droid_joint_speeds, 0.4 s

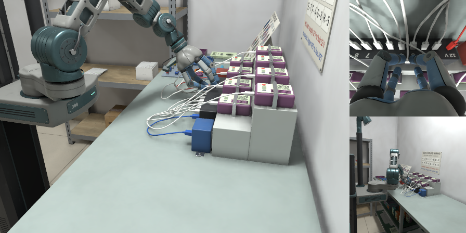R joints 30 -98 36 102 37 20 1, 555 269 891, 62 2 -79, 53 73 43, 39, tips 0 -19 156, 17 0 155, 0 40 166, -40 0 165. Torso joints 571. Base. Camera 743 -795 1276, -26 86 -44, 96 28 -1

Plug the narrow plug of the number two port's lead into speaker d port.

[0.00, 0.00, 0.00, 0.00, 0.00, 0.00, 0.00, 0.69, 0.000, 0.000, 0.000, 0.000, 0.000, 0.000, 0.000, 0.054, -0.003, -0.054, 0.000, -0.003, 0.000, 0.000, 0.000, 0.000]
